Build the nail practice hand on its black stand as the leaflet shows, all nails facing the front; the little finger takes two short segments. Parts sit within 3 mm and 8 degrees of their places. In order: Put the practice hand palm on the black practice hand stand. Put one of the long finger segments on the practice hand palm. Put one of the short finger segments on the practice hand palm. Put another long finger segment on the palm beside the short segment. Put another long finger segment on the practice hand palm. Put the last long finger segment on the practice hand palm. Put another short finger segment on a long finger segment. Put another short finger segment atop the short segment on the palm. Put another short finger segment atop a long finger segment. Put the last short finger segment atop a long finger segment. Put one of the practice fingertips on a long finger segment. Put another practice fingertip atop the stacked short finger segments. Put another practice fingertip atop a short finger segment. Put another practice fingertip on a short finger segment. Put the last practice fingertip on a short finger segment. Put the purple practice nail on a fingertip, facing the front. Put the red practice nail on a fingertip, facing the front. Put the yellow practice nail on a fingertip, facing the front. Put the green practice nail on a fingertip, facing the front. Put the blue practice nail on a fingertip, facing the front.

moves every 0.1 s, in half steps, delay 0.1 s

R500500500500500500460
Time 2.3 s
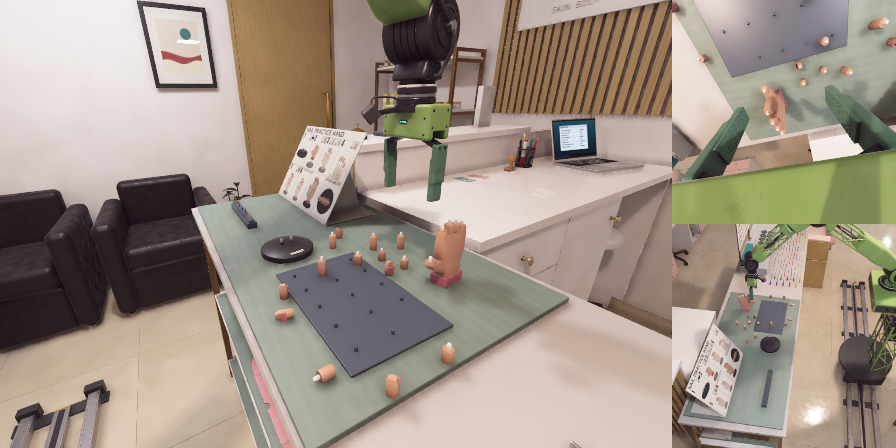C522 R535537386500600500452500588104e468401326

R514504500500496500460
R536508502500492500460
R561516504500484500467
R577522505500476500500
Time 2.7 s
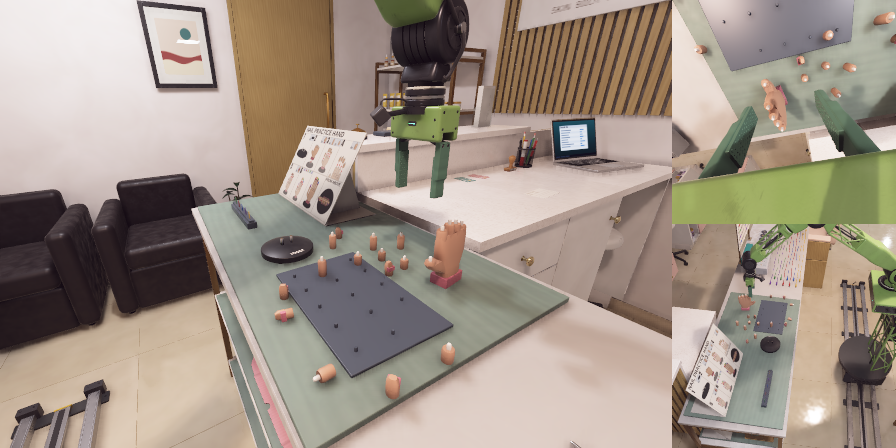C522 R540538386500600500448500585069e470403326

R576528503500478500500
R564532501500486500500
R543530502500492500500
R523528501
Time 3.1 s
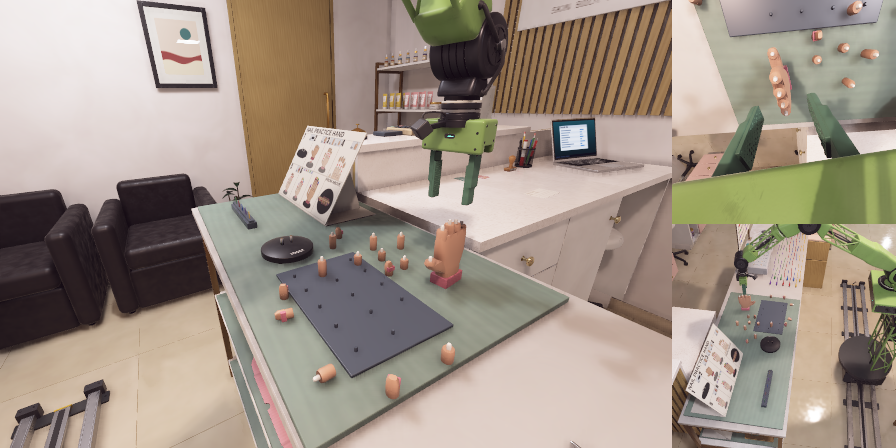C522 R556545387499600500436500577057e481418327

R510518500
hold
hold
R500502500
R500520500502502499500
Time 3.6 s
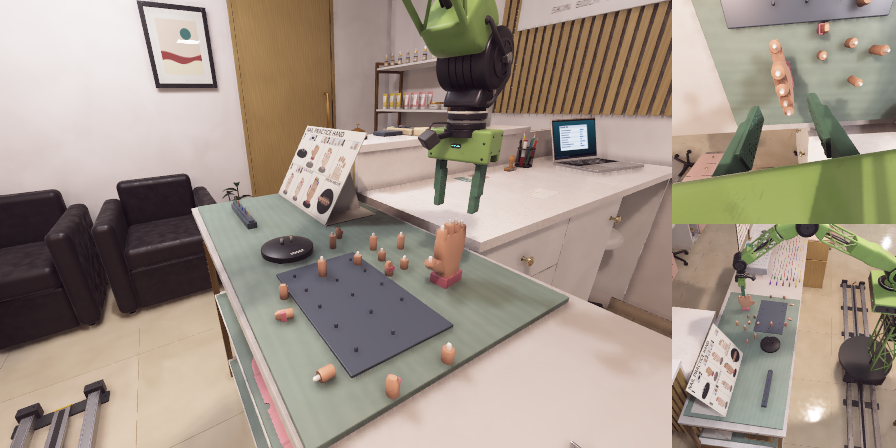C522 R557548387500600500436500577057e482420327

R500542500
R500560500500504500500
R500568500
R498568501
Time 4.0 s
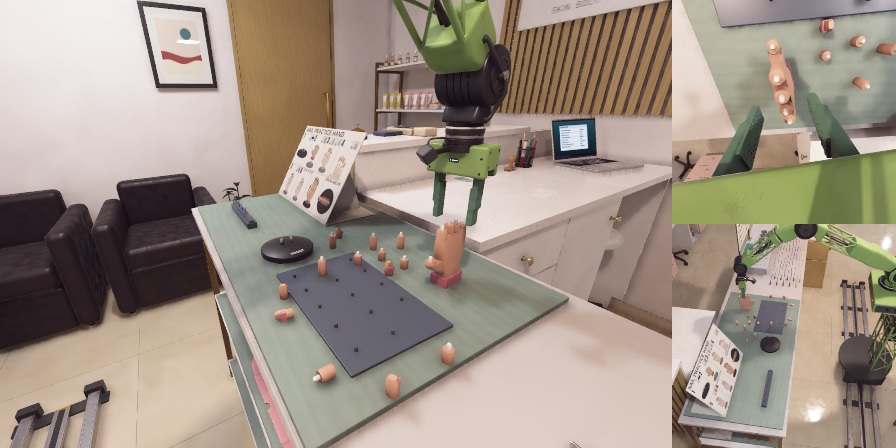C522 R557555387500600500437500578057e484424328

R500562500
R500550500
R500534500
R500514500
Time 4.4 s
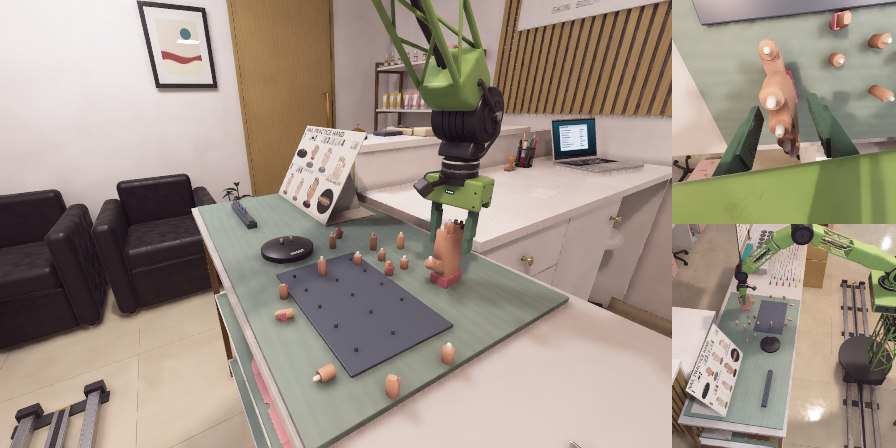C522 R557570387500600500438500578057e487434331

hold
R500500500499500498460
R499500498499500498460
R500500500500500500460
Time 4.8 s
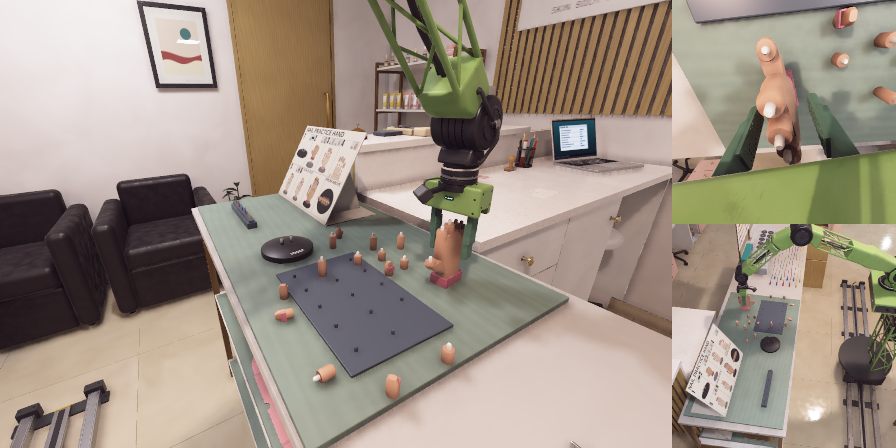C522 R557571387501600500438500578052e487434331

R500500500500500500460
R500500500500500500467
hold
hold
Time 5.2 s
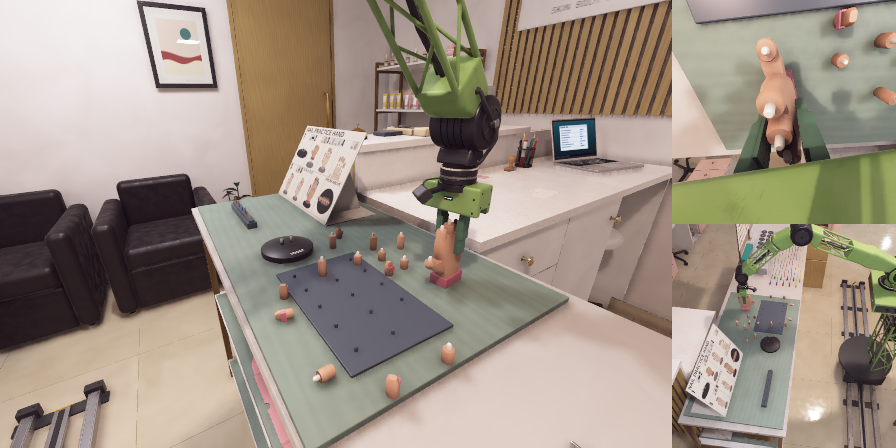C522 R557571387501600500438500578028e487434331

hold
hold
R500480500
R496460501
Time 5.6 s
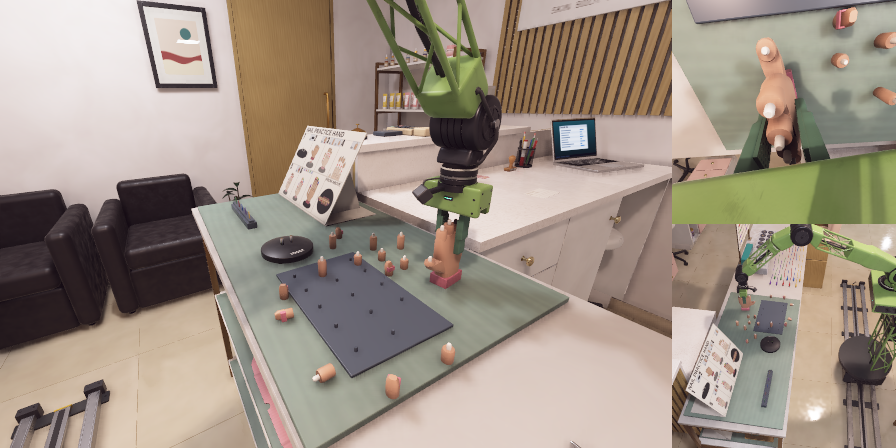C522 R557570387500600500438500578028e486433331

R471444501500504500500
R446444503500510500500
R425450504500514500500
R415460504500516500500
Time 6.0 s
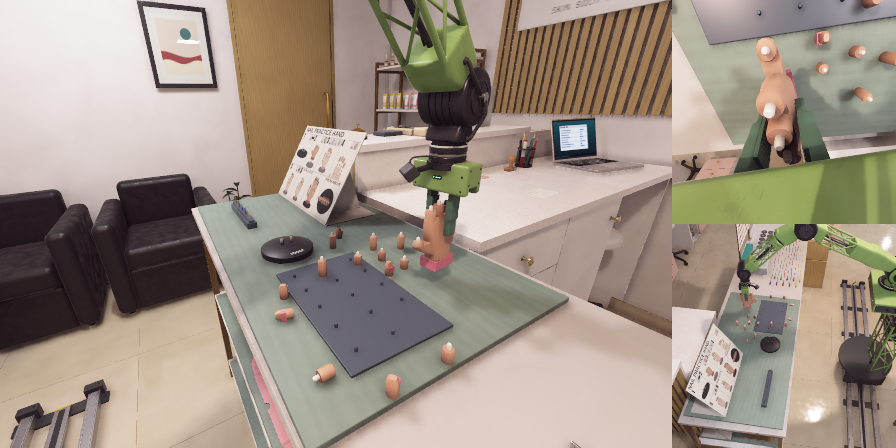C522 R547558387501600500443500582028e479420331

R410468504498518501500
R410470504500518503500
R410474504500516503500
R415476504500516500500
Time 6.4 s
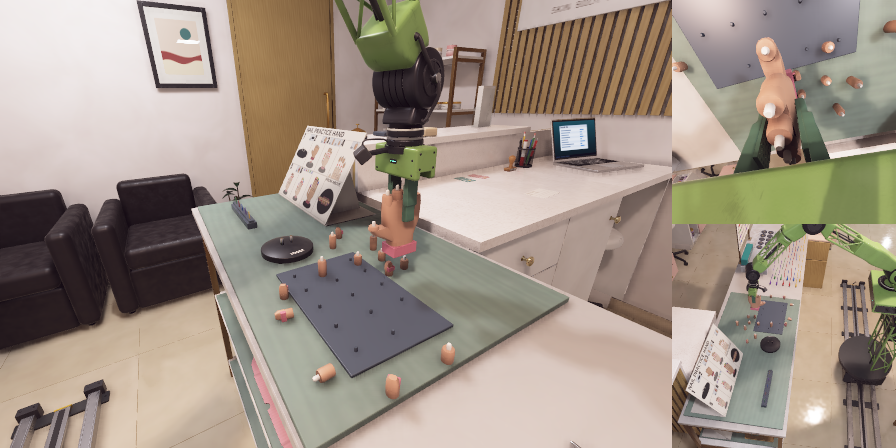C522 R530553388501600500453500588028e470410332

R422484504500512500500
R435492502498508501500
R455506502
R471512503501502502500
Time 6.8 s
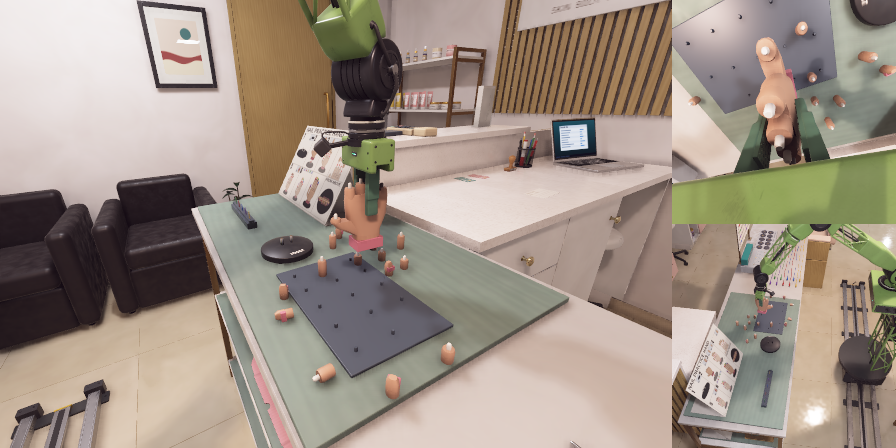C522 R513551389501600500460501592028e460401334

R486510500
hold
hold
hold
B500501505
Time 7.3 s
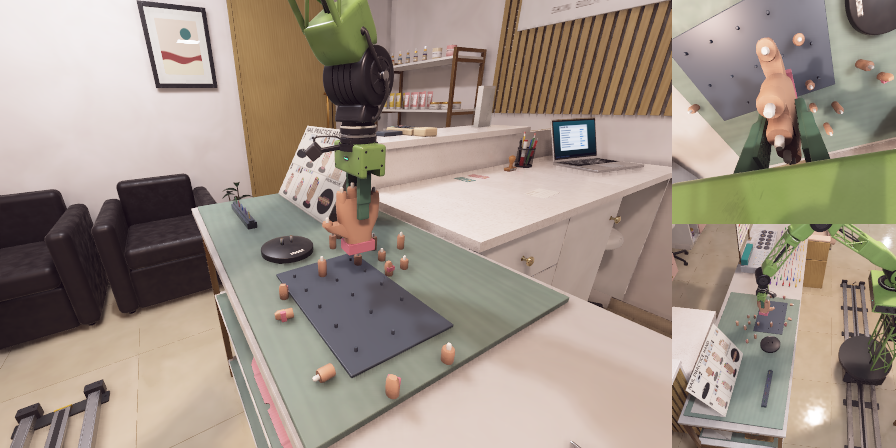C522 R511552389500600500461500592028e460401334

B500503519
B500506537
B500508551
B500509557
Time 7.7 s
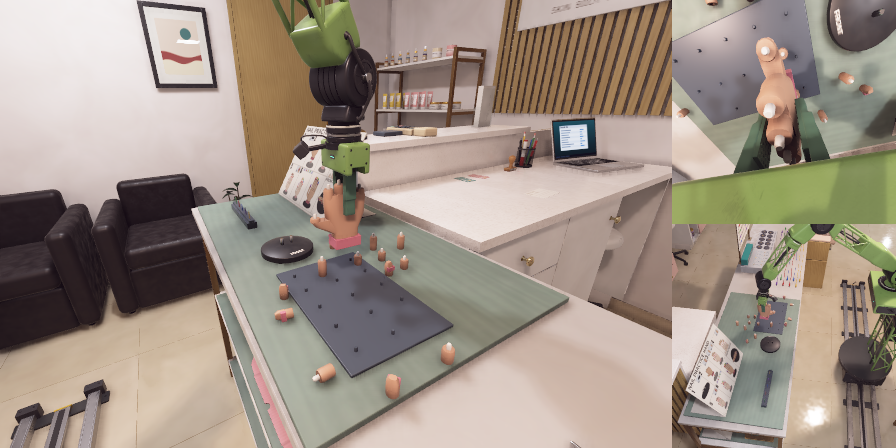C522 R498552402500600501454499589028e447401347

B501509553
B501507540
B500503522
hold
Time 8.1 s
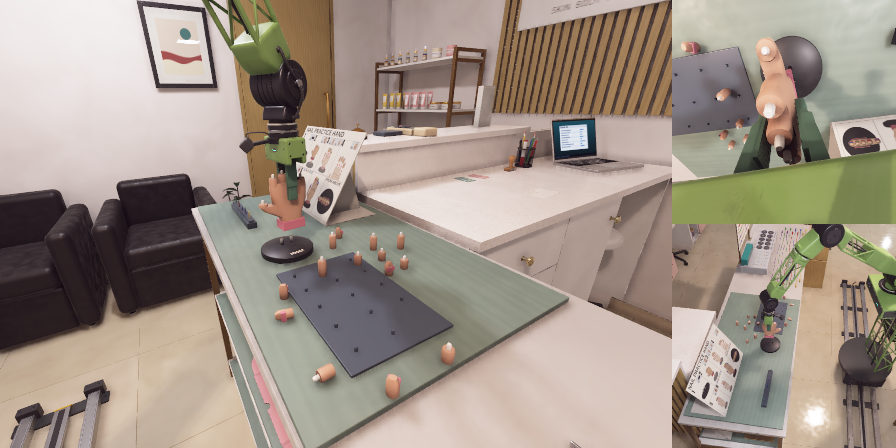C522 R469552425500600500442500581028e430401361

R502498499
hold
hold
hold
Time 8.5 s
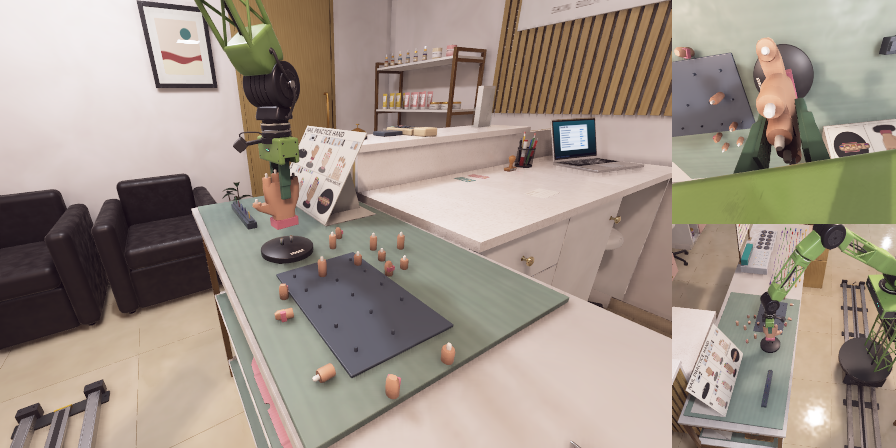C522 R469552425500600500442500581028e430401360

hold
hold
R500504500
R500508500
R500510500
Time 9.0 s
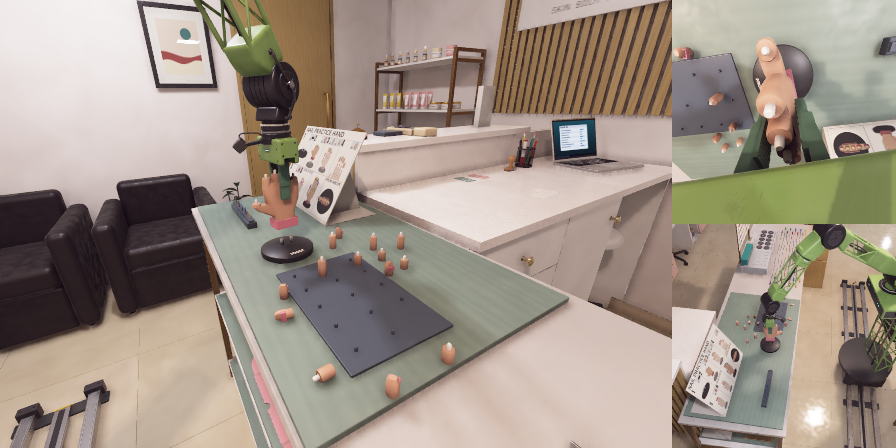C522 R469553425500600500442500581028e431402361

R500508500
R500508500
R502510499
R502510499
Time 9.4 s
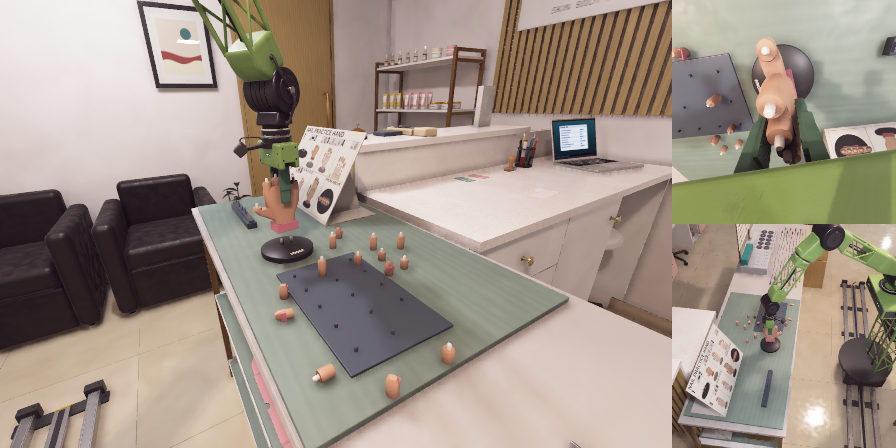C522 R469555425500600500442500581028e431403361

R500508500
R500508500
R500510500
R500510500
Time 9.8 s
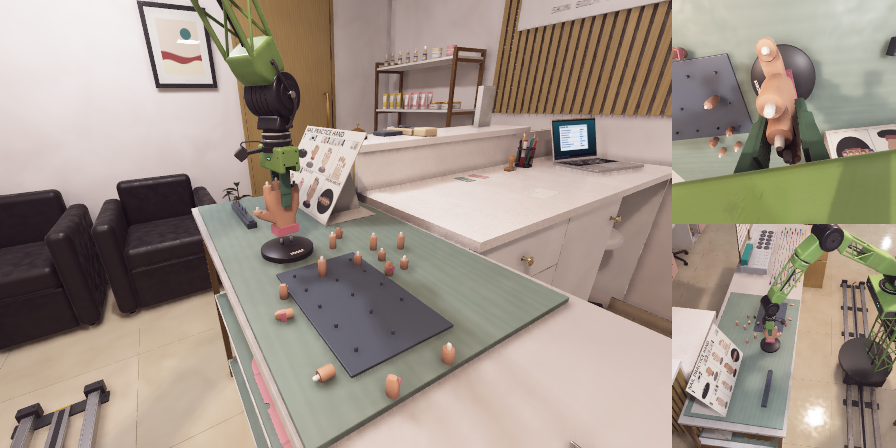C522 R469557425500600500442500581028e431404362

R500510500
R499510498
R500510500
R500508500
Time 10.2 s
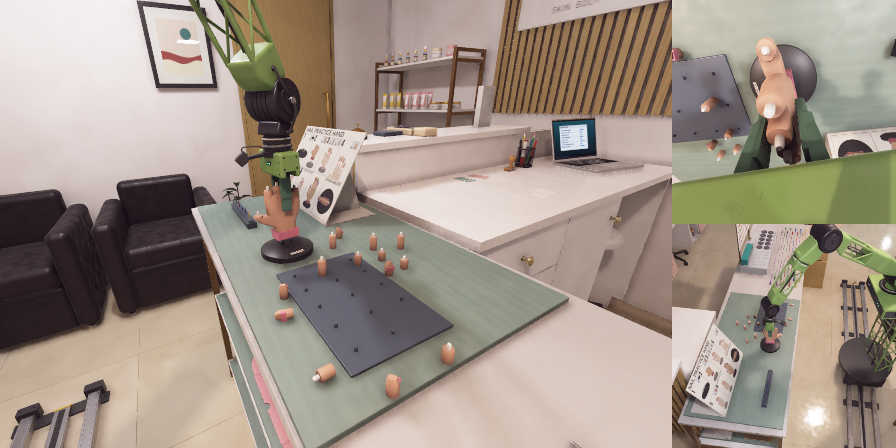C522 R469560425500600500442500581028e432406363

R500508500
R498510501500500500500
R500510500
R500508500
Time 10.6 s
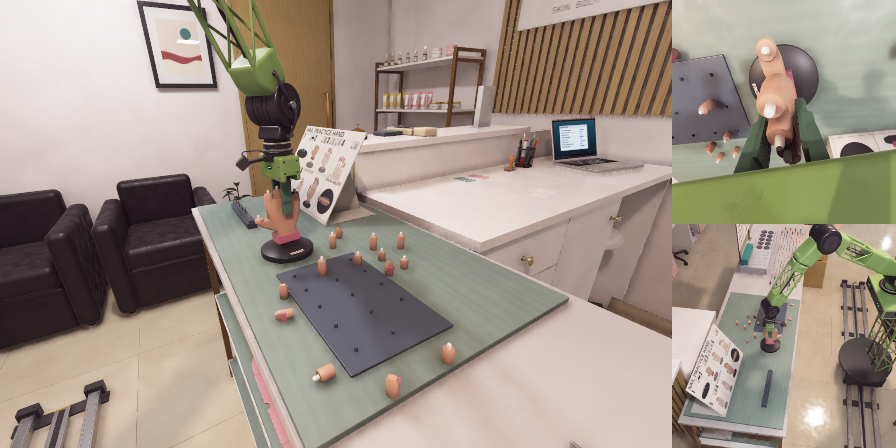C522 R469563425500600500442501581028e432408364

R500508500
R500510500
R500510500
hold
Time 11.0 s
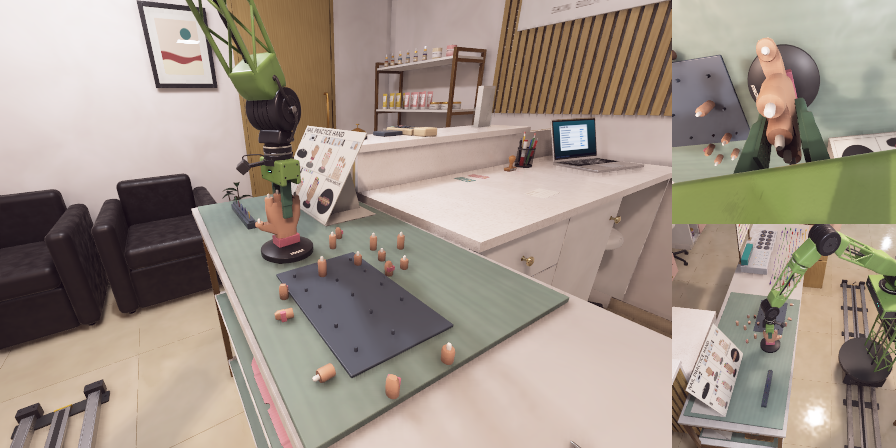C522 R469565425500600500442500581028e433409365

hold
R498502501500500500518
hold
hold
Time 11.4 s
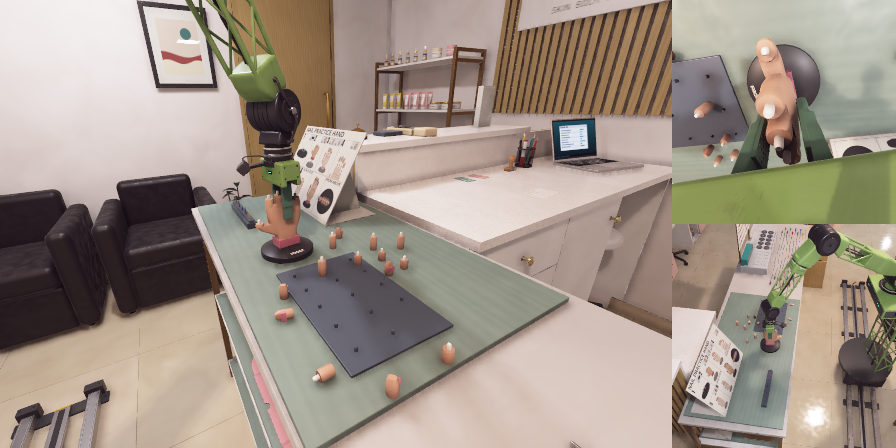C522 R469565425500600500442500581036e433409365

hold
hold
hold
R500478500
R502452499
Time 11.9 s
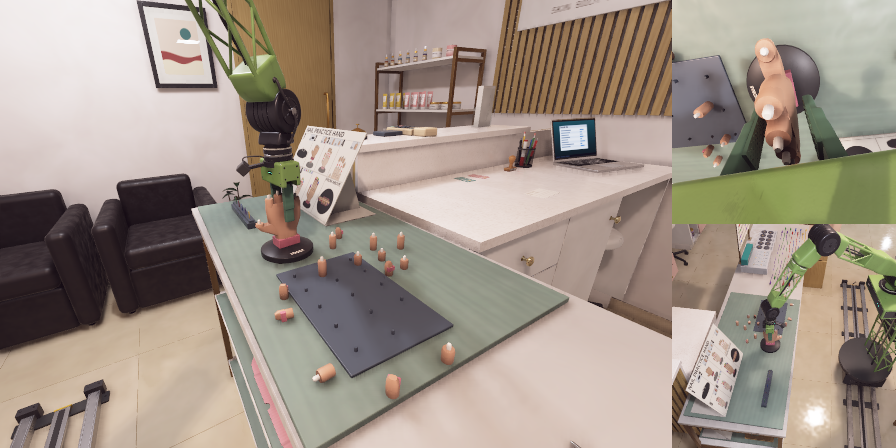C522 R469565425500600500442500581046e433409365

R504424495
R506412491
R516410477
R528416460500500500487
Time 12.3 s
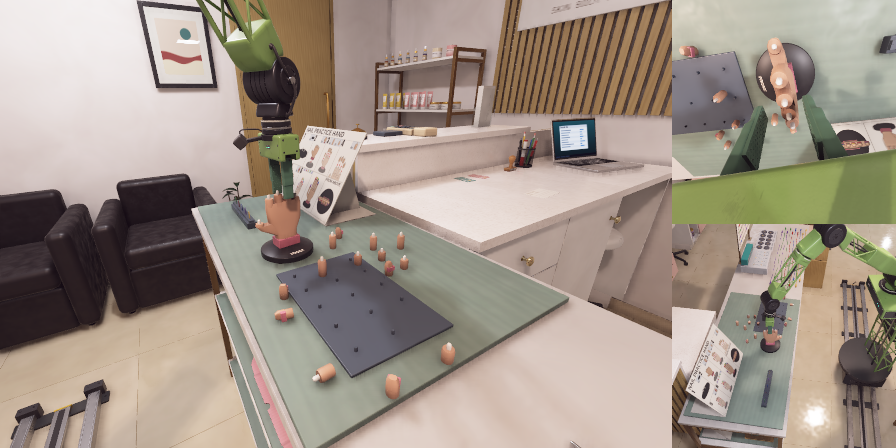C522 R471546422500600500442500581046e430396357

R543434443
R552454432
R556476424
R556490424
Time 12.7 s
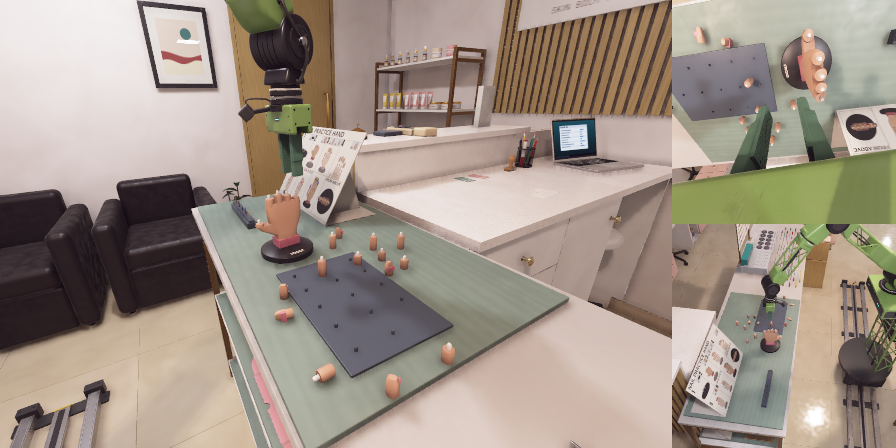C522 R481535408500600501442500581033e435387344

R552498432
R545502442
R534500454
R525500466
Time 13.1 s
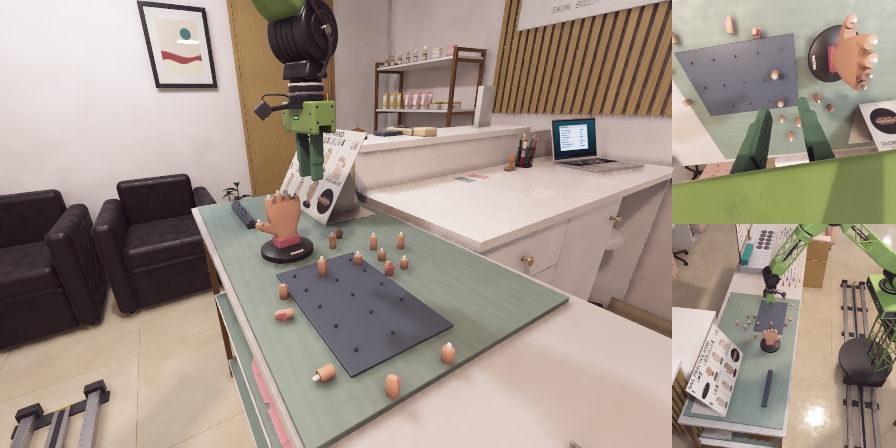C522 R491535395500600501442500581033e441385337

R513500484
R504500495
R500500500
hold
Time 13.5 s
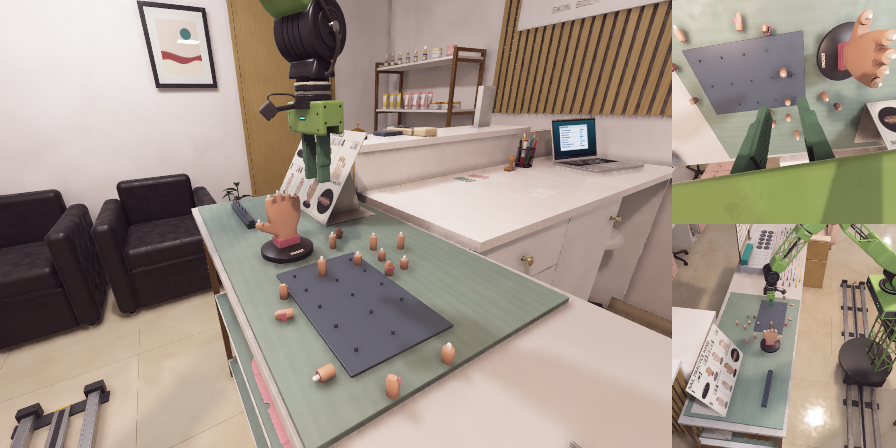C522 R492535393500600500442500581033e442384336

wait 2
R500502500
R500512500e500512500
R500526500e500526500
R500538500e500538500
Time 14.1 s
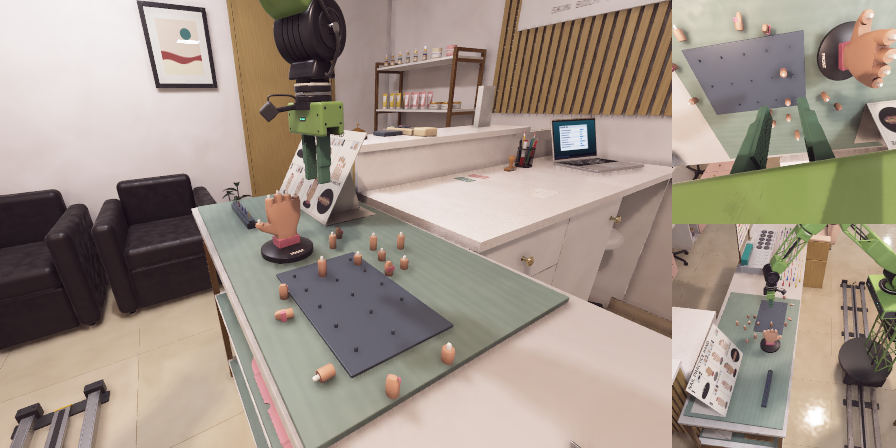C522 R492537393500600500442500581033e442387336

R500546500e502546503
R500550500e504548502
R501548502e502546503
R500544500e501544502
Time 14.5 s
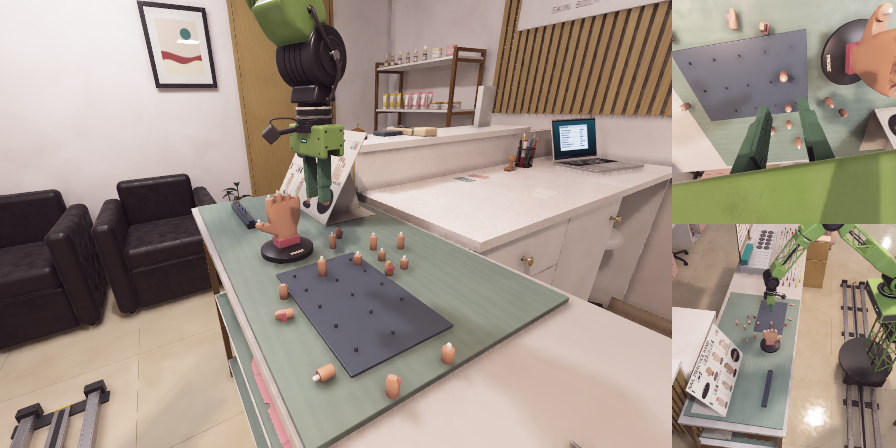C522 R492547393500600500442500581033e443397336

R500542500e500542500
R500540500e500542500
R500540500e500540500
R500536500e499538498
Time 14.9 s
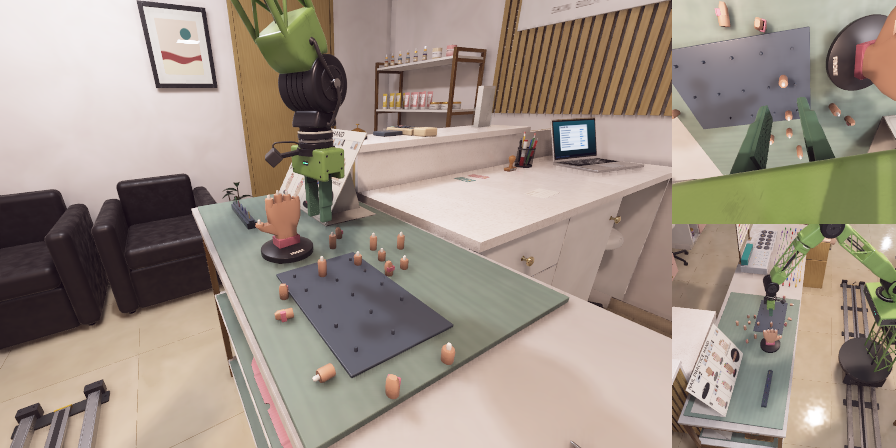C522 R492556393500600500442500581033e443406336

R500540500e500540500
R500542500e500542500
R500542500e500542500
R500540500e500540500
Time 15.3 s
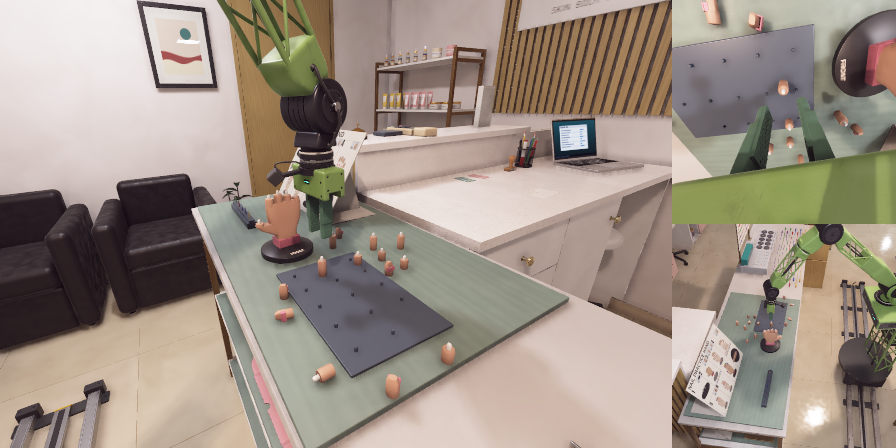C522 R492564393500600500442500581033e443413336

R500536500e499538498
R500528500e497534495
R500514500e497520495
hold
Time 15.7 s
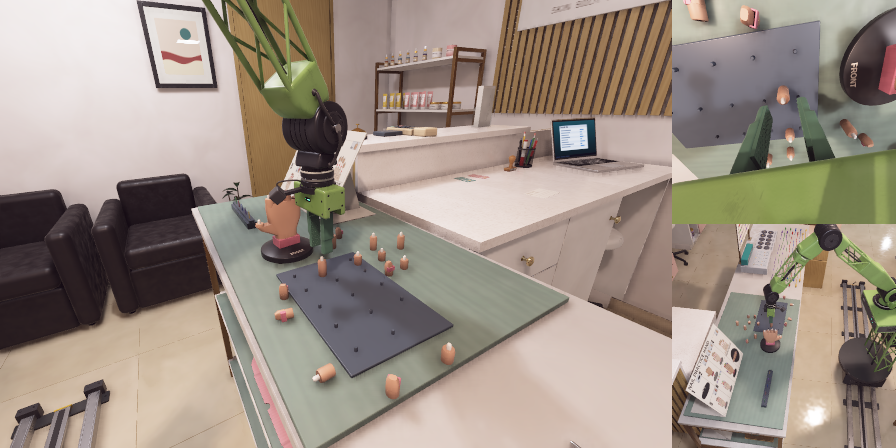C522 R492572393500600500442500581033e442422336

hold
hold
hold
R500504500
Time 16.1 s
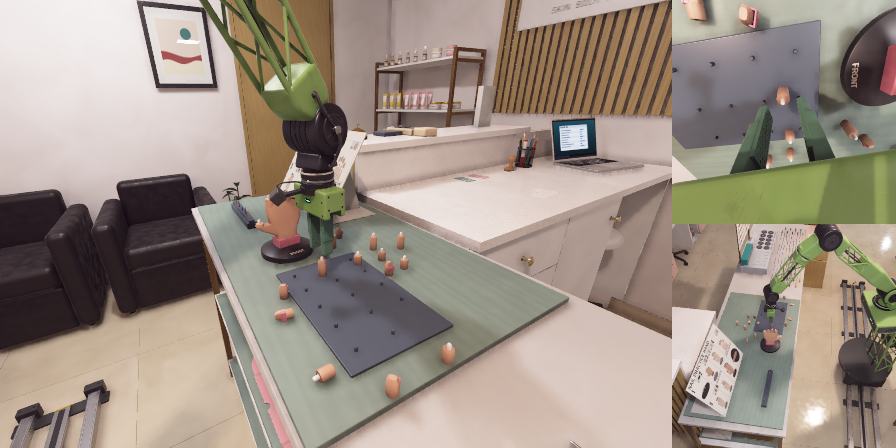C522 R493572393500600500442500581033e442422336

R499516498
R499532498
R499544498
R500546500
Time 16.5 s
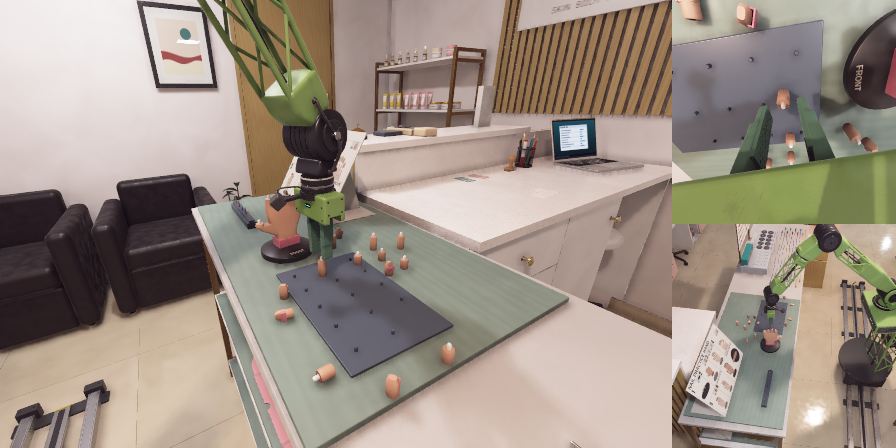C522 R492576393500600500442500581033e443423337

R500538500
R500526500
R499512498
hold
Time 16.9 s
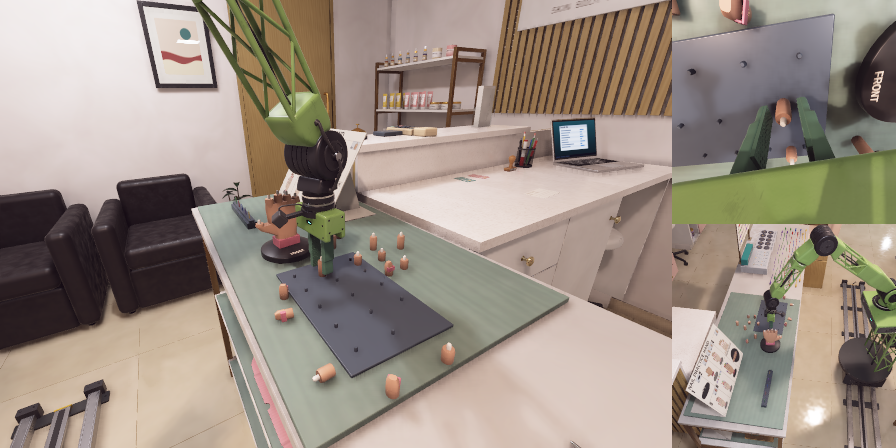C522 R492583393500600500442500581033e446428340

hold
R500502500500500500467
hold
hold
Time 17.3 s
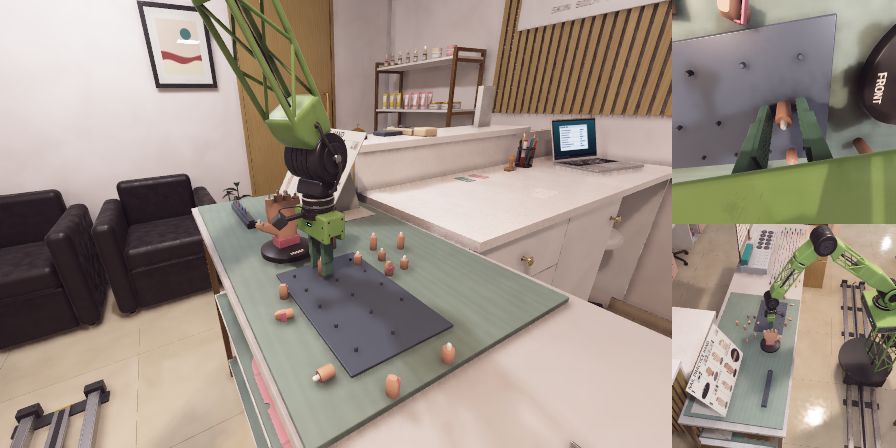C522 R492584392500600500442500581020e446429340

hold
hold
hold
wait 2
R500474500
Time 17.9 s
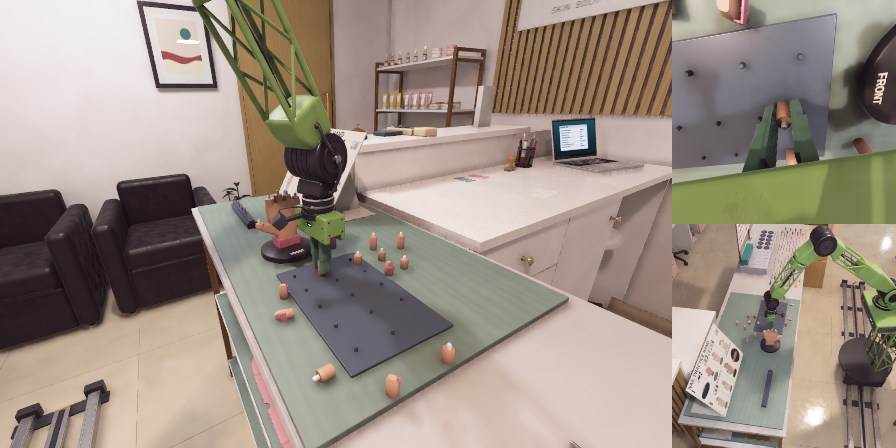C522 R492584392500600500442500581017e446429340

R496450501
R468434500
R438434502
R416436505
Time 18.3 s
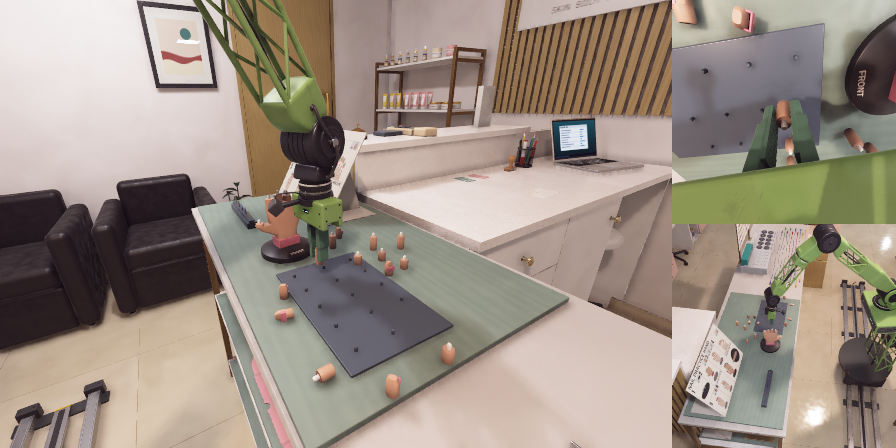C522 R490575393500600500442500581017e442422337

R408442511
R412448528
R421448544
R435452560
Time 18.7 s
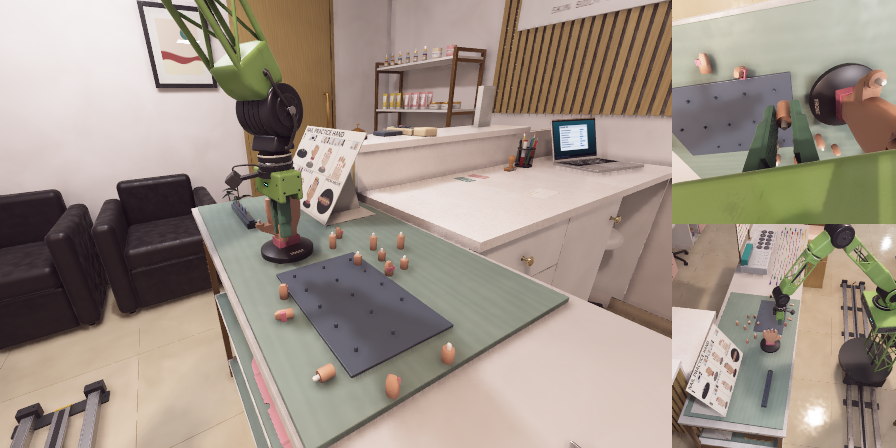C522 R469561397501600500442500581017e423409335

R447456571
R459470568
R469484556
R480502538
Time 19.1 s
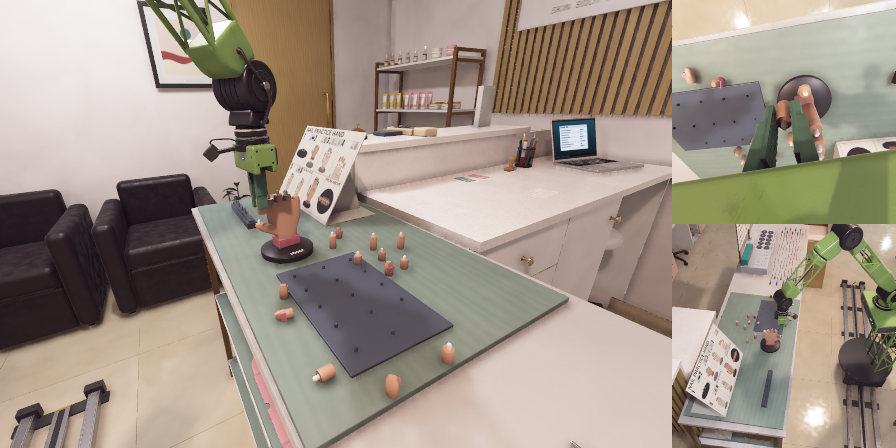C522 R458553411500600500442500581017e416409340

R489512522
R497510510
hold
R499500498
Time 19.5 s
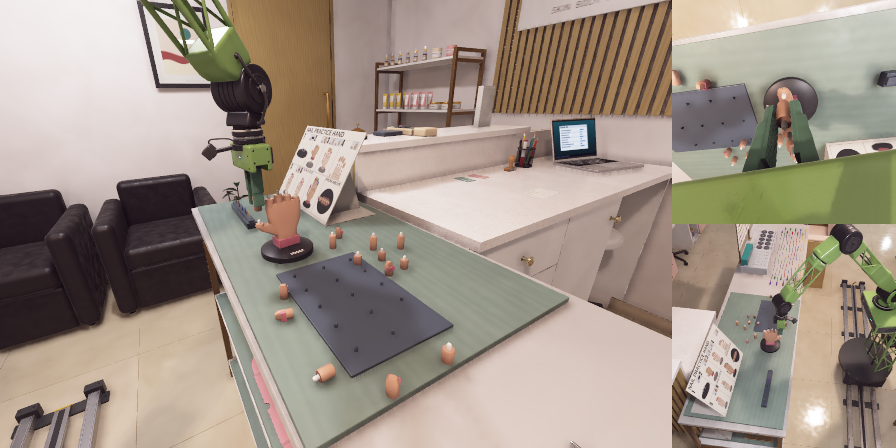C522 R456554415500600500442500581017e415411342

hold
hold
R500504500
R500508500
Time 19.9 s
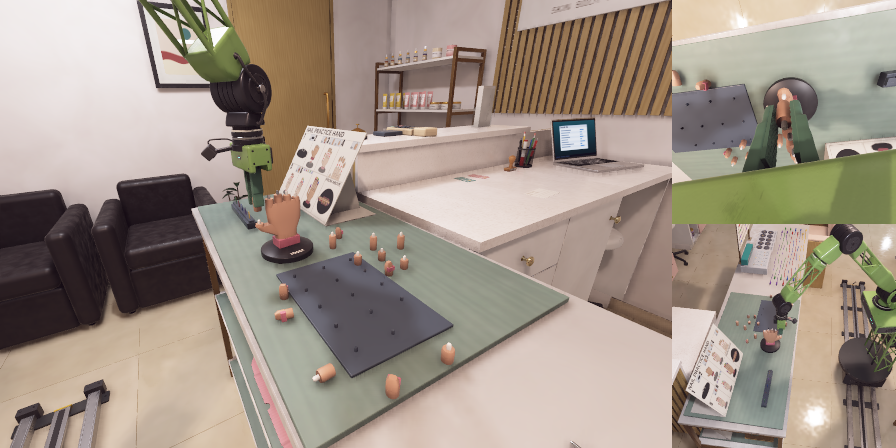C522 R456555415500600500442500581017e415411342

R500512500
R500512500
R500510500
R500510500
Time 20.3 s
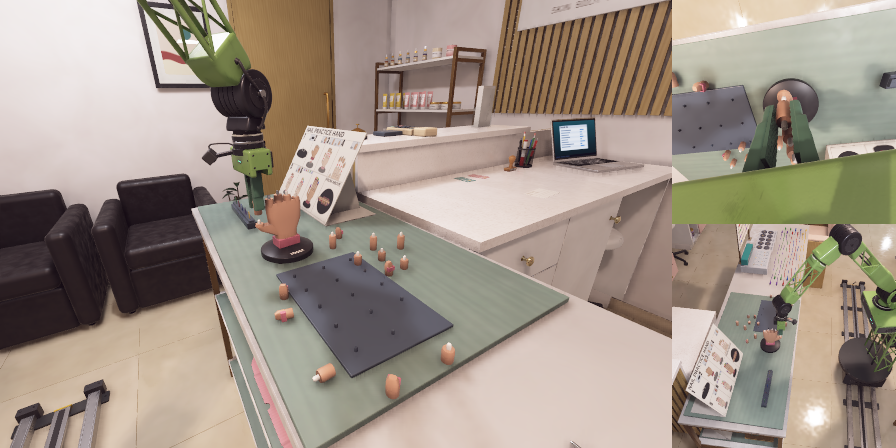C522 R456557415500600500442500581017e416412343

R500510500
R500512500
R500512500
R500510500
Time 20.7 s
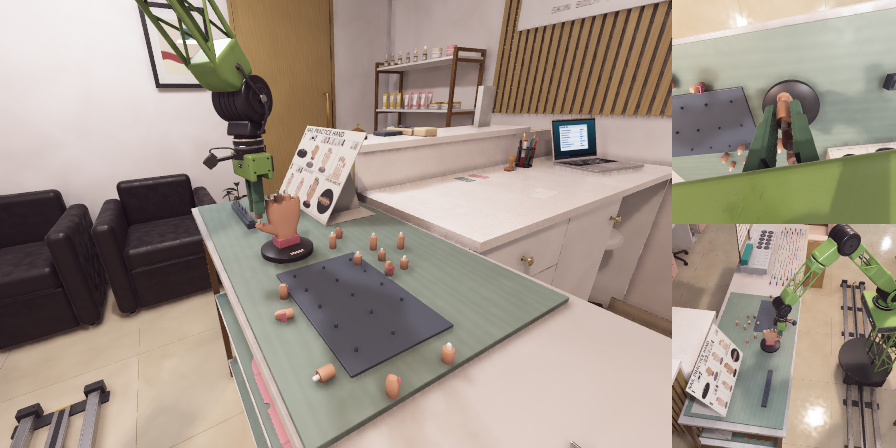C522 R456559415500600500442500581017e416413344

R500510500
R500510500
R500510500
R500510500
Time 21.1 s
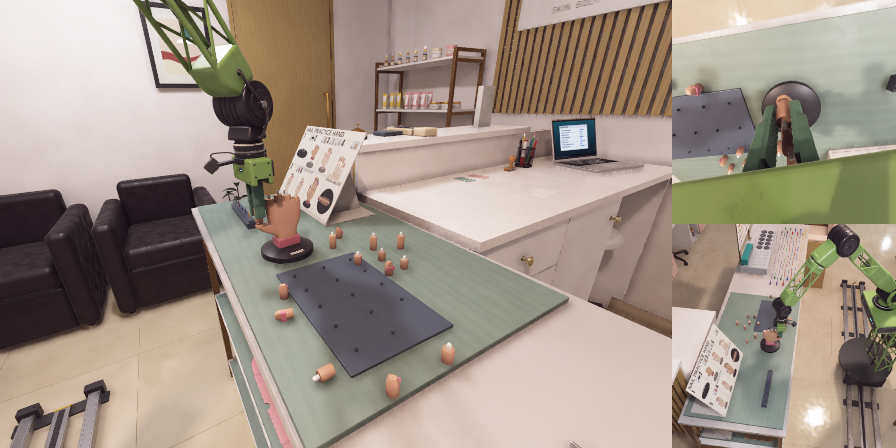C522 R456562415500600500442500581017e417414345

hold
hold
hold
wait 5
R500500500500500500516
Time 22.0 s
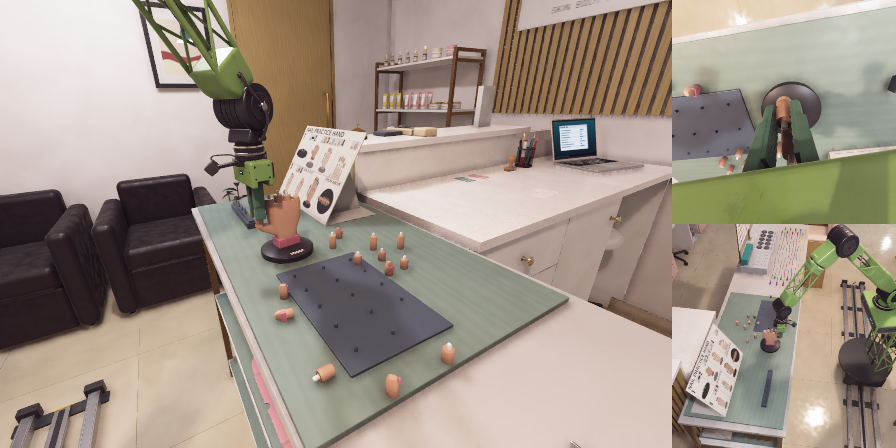C522 R456562415500600500442500581017e417415346

hold
hold
hold
hold
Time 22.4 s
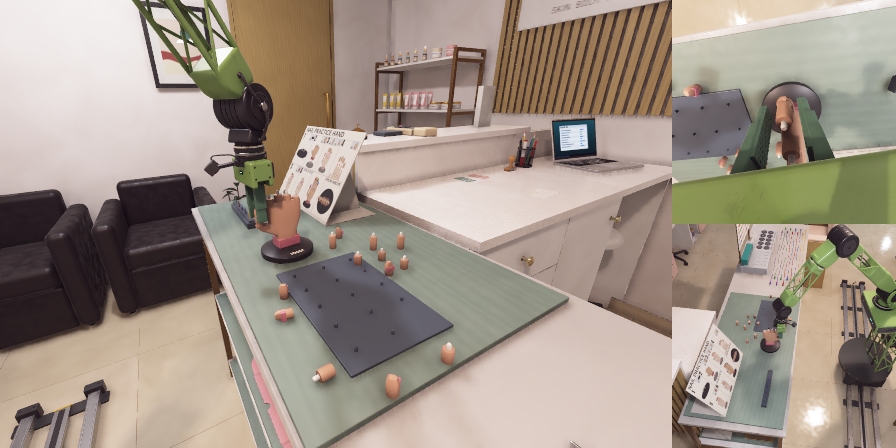C522 R456562415500600500442500581033e417415346

hold
R500478500
R502454499
R503428498
R512418499
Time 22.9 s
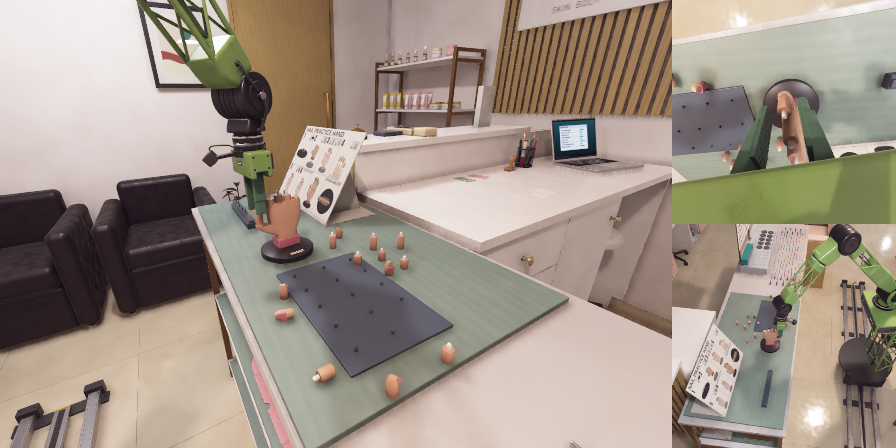C522 R456556415500600500442500581033e416412344

R535424495
R560444487
R577486485
R583522483
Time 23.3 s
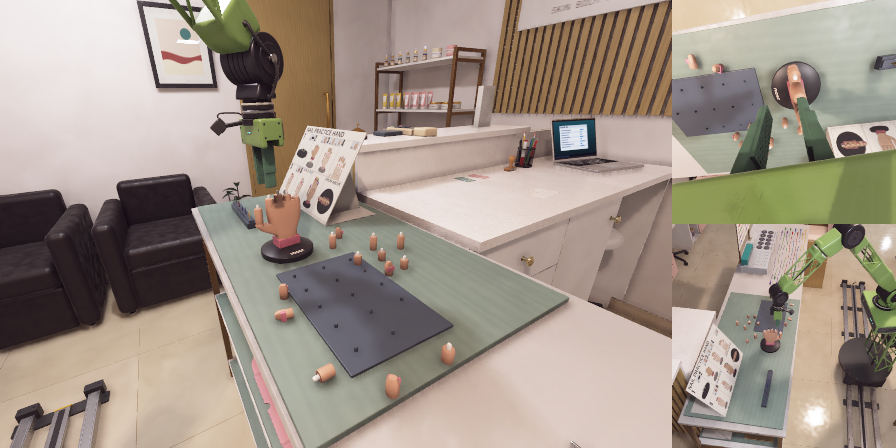C522 R467542413500600500442500581033e419407336

R586546484
R585554485
R580554485500500500500
R581556483
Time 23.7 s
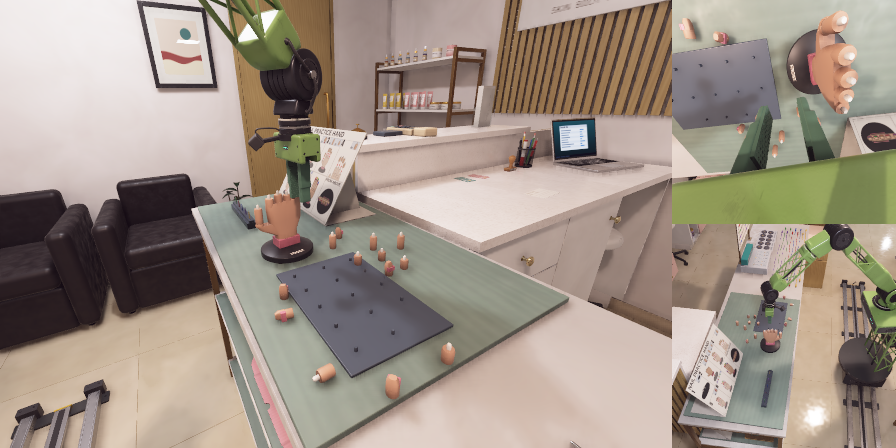C522 R483551409500600500442500581033e429414337

R582556484
R579556484
R575556484
R566554486
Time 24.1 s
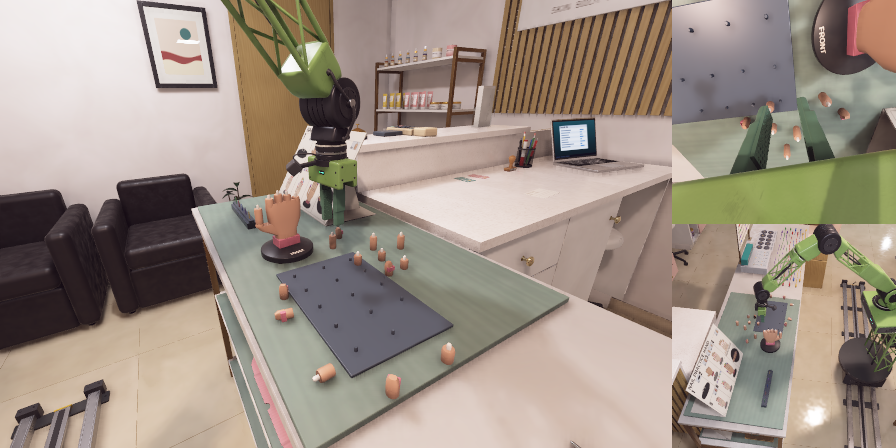C522 R501563406499600500442500581033e442424339

R554548489
R539544492
R524534496
R512524496
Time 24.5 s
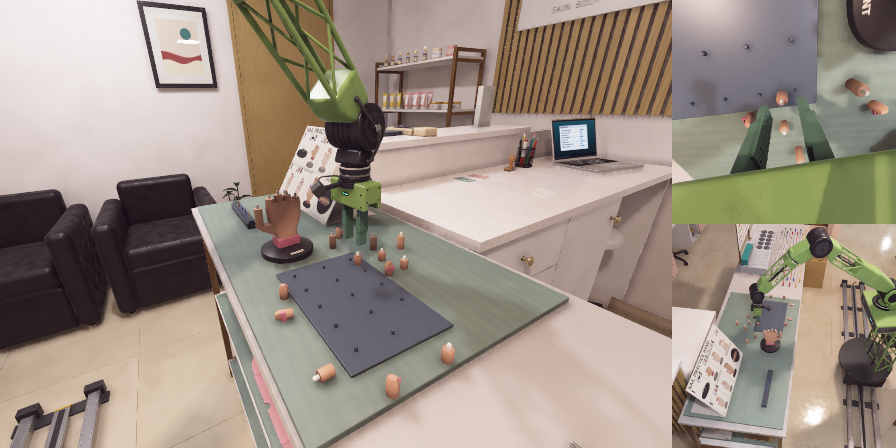C522 R512574404500600500442500581033e453435340

R504512499
hold
hold
R498512501
R500526503
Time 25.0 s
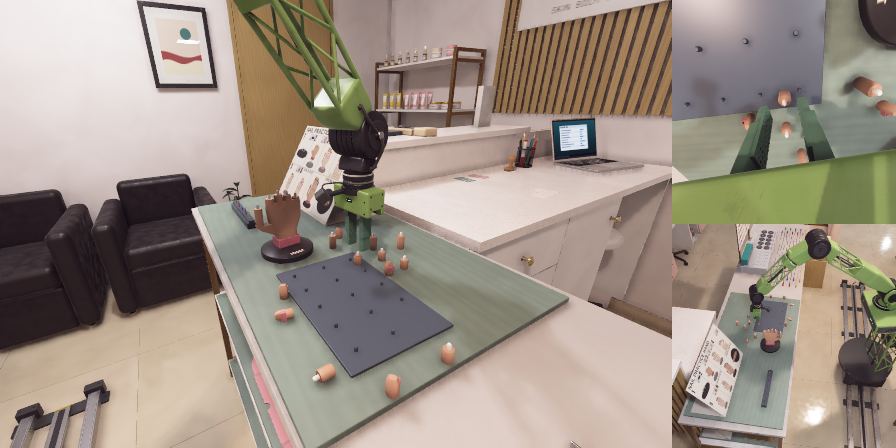C522 R512576403500600500442500581033e454436341

R500538503
R500538500
R500530500
R500518500
